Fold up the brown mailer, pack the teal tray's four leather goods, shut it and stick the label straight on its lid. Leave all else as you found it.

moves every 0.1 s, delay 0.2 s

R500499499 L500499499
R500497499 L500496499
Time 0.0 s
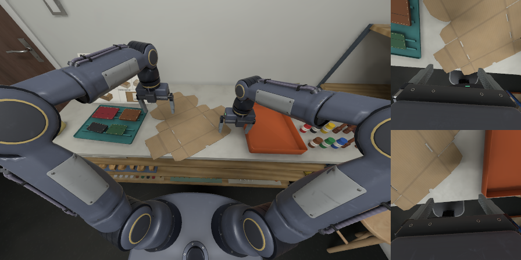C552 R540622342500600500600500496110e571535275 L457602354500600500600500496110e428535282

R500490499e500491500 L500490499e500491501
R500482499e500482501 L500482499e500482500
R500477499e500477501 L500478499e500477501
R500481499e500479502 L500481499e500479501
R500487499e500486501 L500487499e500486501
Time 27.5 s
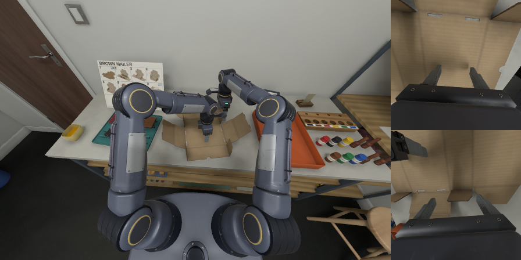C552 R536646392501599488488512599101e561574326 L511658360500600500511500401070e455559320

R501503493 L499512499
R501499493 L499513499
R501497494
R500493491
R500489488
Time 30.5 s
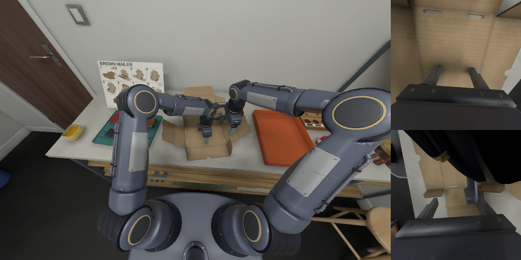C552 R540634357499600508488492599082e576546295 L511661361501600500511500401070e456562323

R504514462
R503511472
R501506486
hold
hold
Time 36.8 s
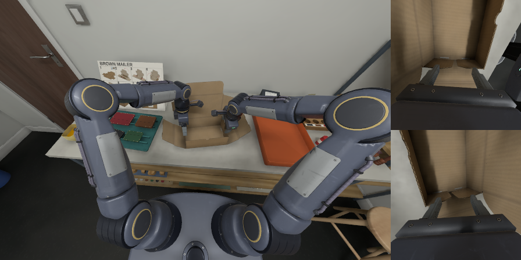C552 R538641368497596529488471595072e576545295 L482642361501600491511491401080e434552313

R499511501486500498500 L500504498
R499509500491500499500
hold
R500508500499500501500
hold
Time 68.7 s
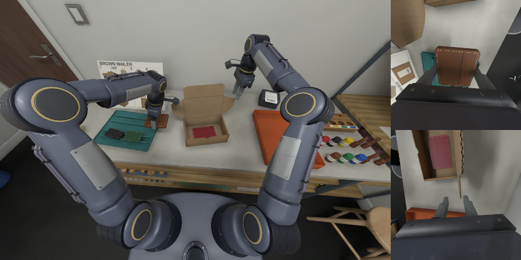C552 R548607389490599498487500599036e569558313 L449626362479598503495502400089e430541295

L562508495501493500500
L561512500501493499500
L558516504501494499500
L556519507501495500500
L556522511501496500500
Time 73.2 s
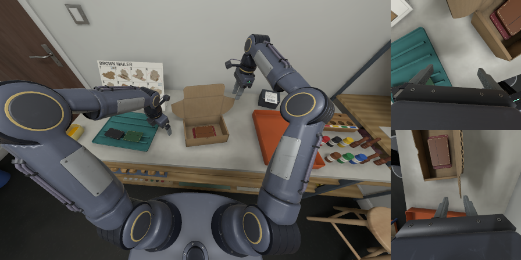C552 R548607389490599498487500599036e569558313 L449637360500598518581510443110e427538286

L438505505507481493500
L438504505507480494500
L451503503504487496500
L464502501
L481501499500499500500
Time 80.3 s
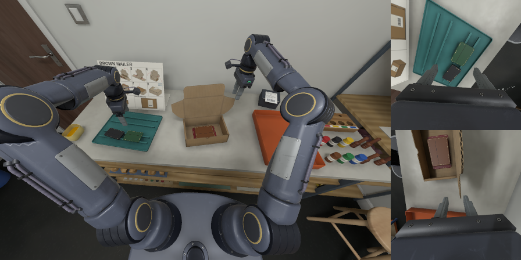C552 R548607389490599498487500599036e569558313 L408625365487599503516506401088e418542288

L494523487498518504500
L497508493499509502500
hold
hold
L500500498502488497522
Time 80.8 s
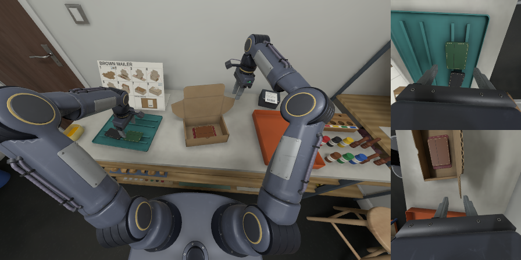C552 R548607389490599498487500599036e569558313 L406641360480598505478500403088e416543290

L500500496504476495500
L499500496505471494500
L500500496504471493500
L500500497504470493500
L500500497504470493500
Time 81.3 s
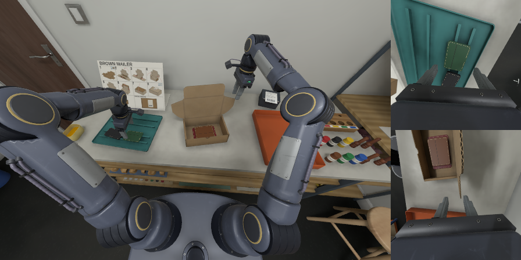C552 R548607389490599498487500599036e569558313 L406642359484599504504505400089e416543289

L500500497504470494500
L500500496504471494500
L500500497505471493500
L500500497505470493500
L500500497504471494500
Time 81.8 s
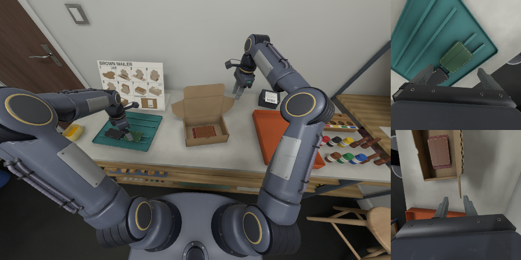C552 R548607389490599498487500599036e569558313 L406642357493600505555508417110e416542288

L500500498504471494500
L500500498504471493500
L499499497504472493500
L499499497503477495500
L500499498502483497500
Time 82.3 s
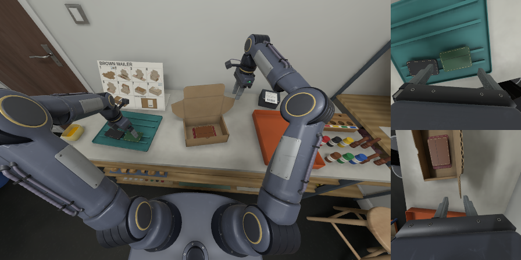C552 R548607389490599498487500599036e569558313 L405643357501599512591504458110e416541285

L501500499502491498500
L501500499501497499500
L500499499
hold
L500497498500502501478
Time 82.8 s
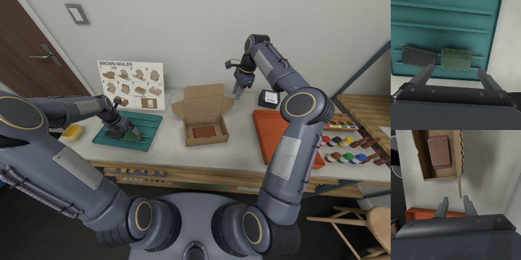C552 R548607389490599498487500599036e569558313 L405643356503599516599500483110e417540283

L497484490499511502500
L494469482497521504500
L492456480496527506500
L494452484496529507500
L498452497496530507500
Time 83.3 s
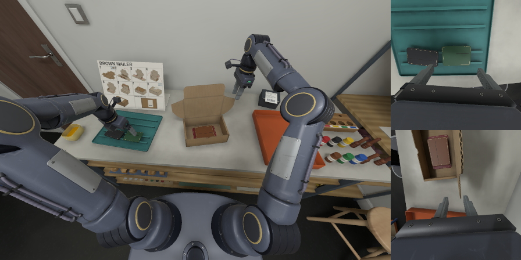C552 R548607389490599498487500599036e569558313 L404637353502599514595502468100e417538278

L503457509495530507500
L509471522495530507500
L512485530495530507500
L513502533496530507500
L512517530496530507500
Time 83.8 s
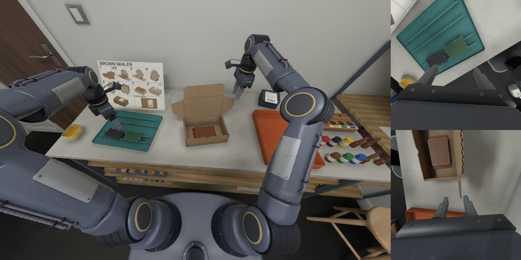C552 R548607389490599498487500599036e569558313 L403615353496600507565508425088e418537274

L508532519496530506500
L504543507496530506500
L498549493496530507500
L494545483497528507500
L494534481498524505500
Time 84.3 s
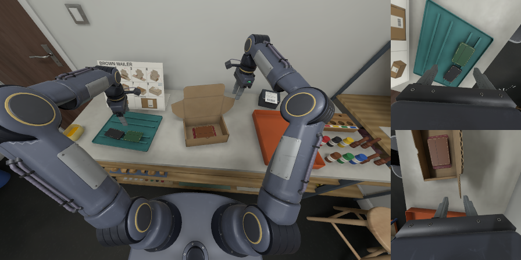C552 R548607389490599498487500599036e569558313 L408626366487599503515505401088e418542289

L495520485498518503500
L497509492499509502500
L500502497500503501500
hold
hold
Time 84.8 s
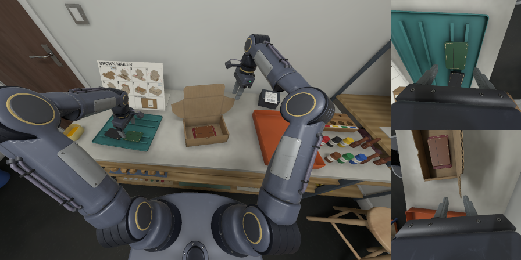C552 R548607389490599498487500599036e569558313 L406642359480598505478500403088e416543289

L500499498502488497522
L500500497503476494500
L499500496504470493500
L500501496504469493500
L500500497504470493500
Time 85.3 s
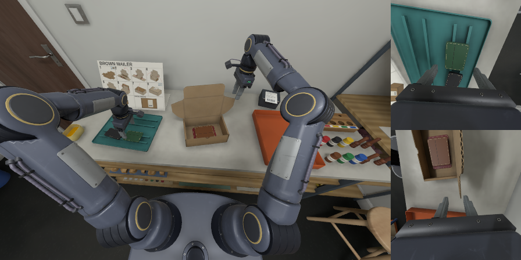C552 R548607389490599498487500599036e569558313 L406642359483598505493503400088e416543289

L500500497504471493500
L500500497504470493500
L501500497504470492500
L500499498504471492500
L500499498504471493500
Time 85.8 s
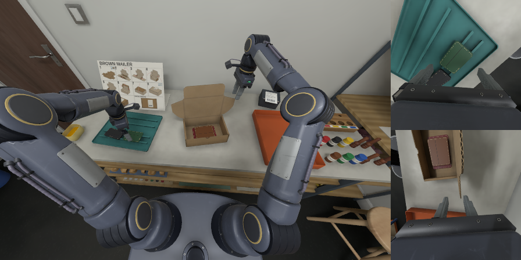C552 R548607389490599498487500599036e569558313 L406642357493600505546508412110e416542288

L500500498504471493500
L500500498504470493500
L500500497504470493500
L500499498504472493500
L500499498504477494500
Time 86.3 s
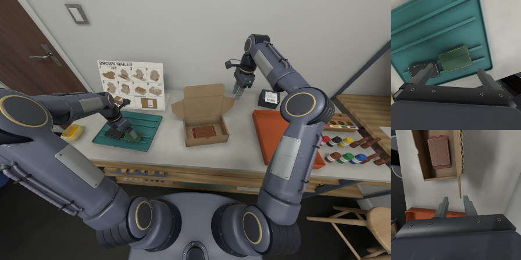C552 R548607389490599498487500599036e569558313 L405643357502599511586504448110e416541285

L499499498503483496500
L500499499501491498500
hold
hold
hold
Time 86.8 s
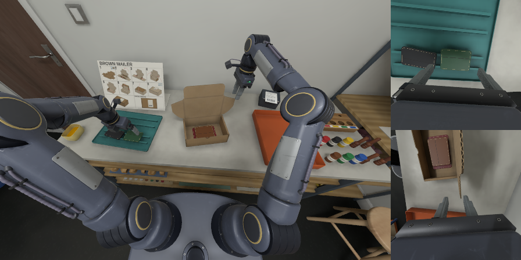C552 R548607389490599498487500599036e569558313 L405643356505598518598498483110e416540283

L502500499498512503478
L504500500496524505500
L506500501495529506500
L505500501496529506500
L505499501496529506500
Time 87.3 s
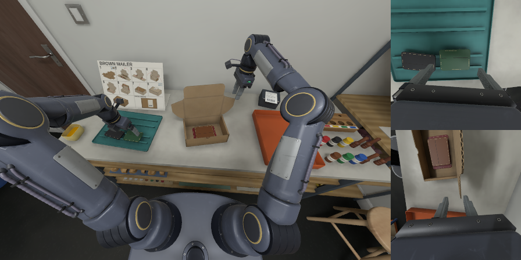C552 R548607389490599498487500599036e569558313 L406643357505599514594500467110e416541284

L504499501495529506500
L505500501495529506500
L504500501495528506500
L504499501496529506500
L504499501496529506500
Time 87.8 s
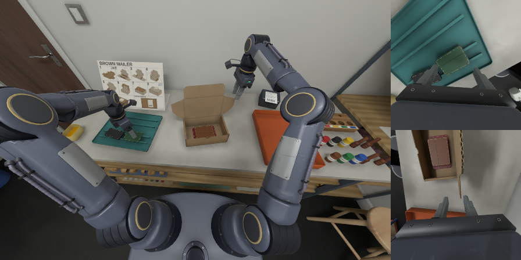C552 R548607389490599498487500599036e569558313 L408643357499600504565504424088e416543288

L504499501495529507500
L504500502495528507500
L504500503495529506500
L504499502496528506500
L503499502497523505500
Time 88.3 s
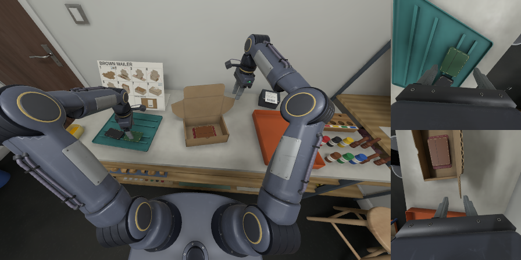C552 R548607389490599498487500599036e569558313 L410643359488599499517501402088e417544292

L503499501498517504500
L501499500498509502500
hold
hold
hold
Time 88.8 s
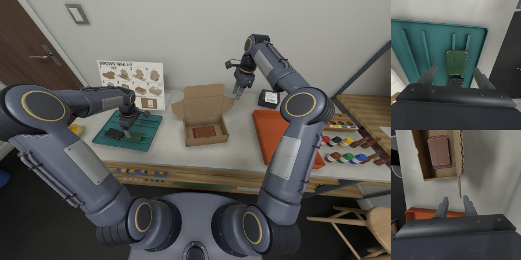C552 R548607389490599498487500599036e569558313 L411643360480598499481495402088e418544294

hold
L486498500507499501500
L472496502513499502500
L470495501513499502500
L478496501510499502500
L488498500
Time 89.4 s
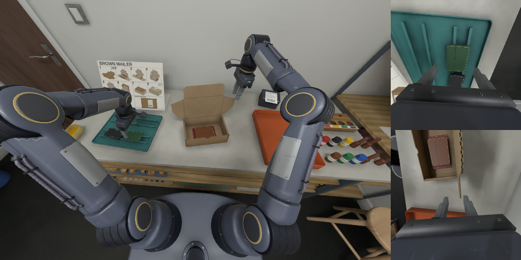C552 R548607389490599498487500599036e569558313 L406642360479597507482503402088e417543290

L496498500
hold
hold
L501515499
L501529499
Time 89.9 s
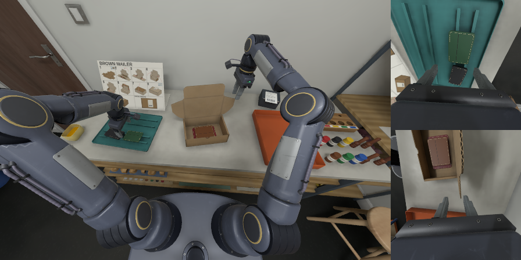C552 R548607389490599498487500599036e569558313 L400641361477596515483511402088e416542286

L500533499
L500525499
L500518498501500500500
L501513499
L501507499
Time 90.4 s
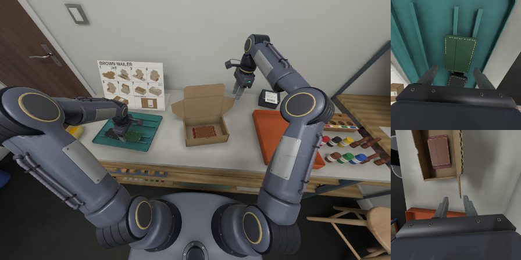C552 R548607389490599498487500599036e569558313 L400653361477596515483511402088e415545293

hold
hold
L500499499500500500470
hold
L500499500
hold
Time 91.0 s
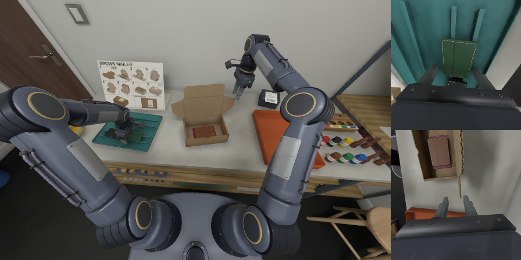C552 R548607389490599498487500599036e569558313 L400657361477596516483512402088e415546295

hold
hold
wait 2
L512483498
L526468498
L544467497
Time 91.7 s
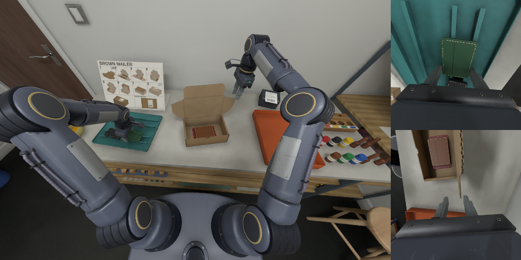C552 R548607389490599498487500599036e569558313 L400657361477596516483512402069e415546295

L555478496499499500500
L562483496499497499500
L563482496499495498500
L561483495499495498500
L561483495498495498500
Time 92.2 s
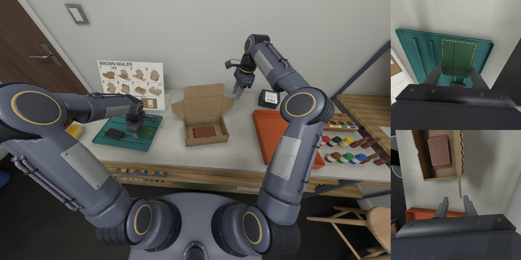C552 R548607389490599498487500599036e569558313 L422644360477596515485512402069e422541290

L562485496498495498500
L562486498499495498500
L562489499499494498500
L564491500498494498500
L563496502498494498500
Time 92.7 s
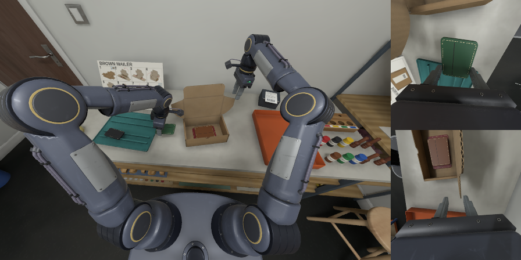C552 R548607389490599498487500599036e569558313 L454636359479597511494510401069e432540294

L564500504499494498500
L562506506499494498500
L559512508499494498500
L551522511498493497500
L538530512499493497500
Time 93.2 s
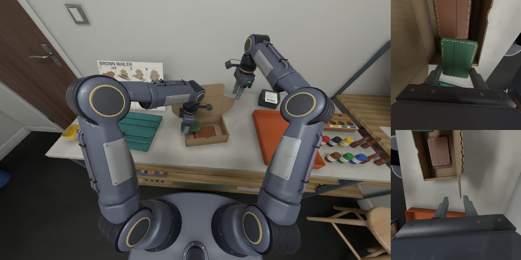C552 R548607389490599498487500599036e569558313 L487635361481598505506507400069e449545305

L521534511
L507531509
L498523505
L497515502
L499509499
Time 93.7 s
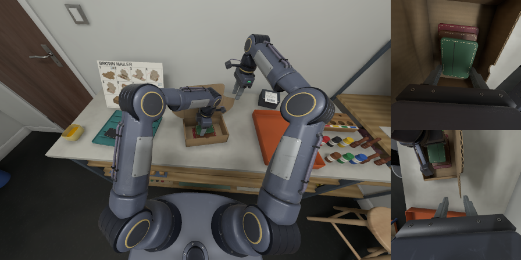C552 R548607389490599498487500599036e568558313 L504650366483599502515504401069e463557316

L499505499
L499502499
hold
hold
L499501499499500500510
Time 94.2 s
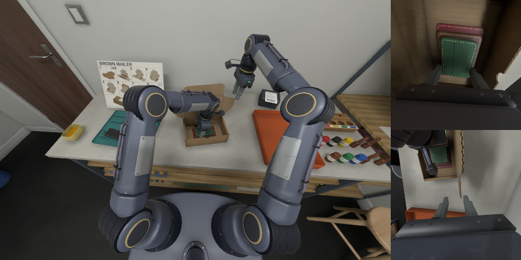C552 R548607389490599498487500599036e569558313 L504654367483599503514505401069e464558318

hold
hold
hold
hold
hold
hold
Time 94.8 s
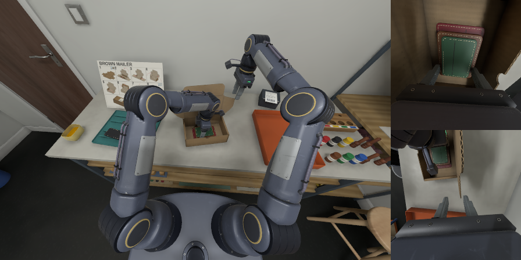C552 R548607389490599498487500599036e569558313 L503655367483599502515504401079e464559318

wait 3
L499499500
hold
hold
L499499499
hold
L499495498
L500475495
L498455491500500500497
L482453487
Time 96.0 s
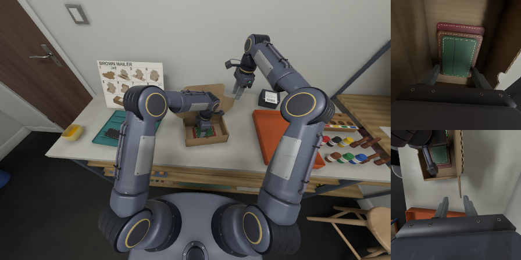C552 R548607389490599498487500599036e569558313 L503654367483599502515504401079e464558318

L463466485500501500500
L449476485499504500500
L444481487499508501500
L441486489499509501500
L441490492499509501500
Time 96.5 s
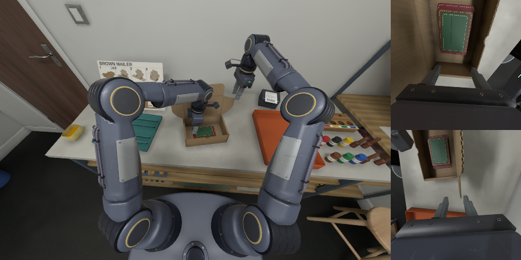C552 R548607389490599498487500599036e569558313 L491636361484599502512504401076e451546307

L440494495499508502500
L440497498499508502500
L440501501499508501500
L440504503499507501500
L441507504499507501500
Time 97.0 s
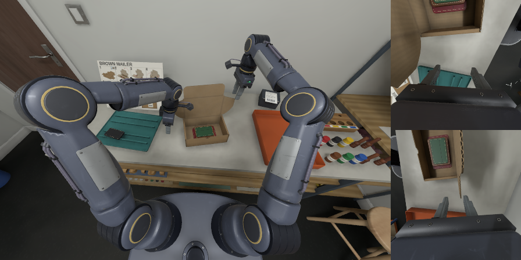C552 R548607389490599498487500599036e569558313 L460631357482598504496503400076e433540295

L440508506500507501500
L439509506500507501500
L441508506500506501500
L440508506500506501500
L442508506500506501500
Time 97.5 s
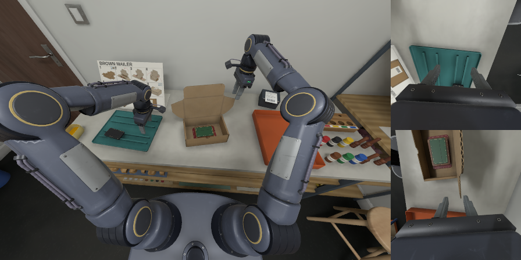C552 R548607389490599498487500599036e569558313 L429635360482598505483502401076e422541290

L441508505500506501500
L440508505500506501500
L441506504500505501500
L441505503
L453503502500501501500
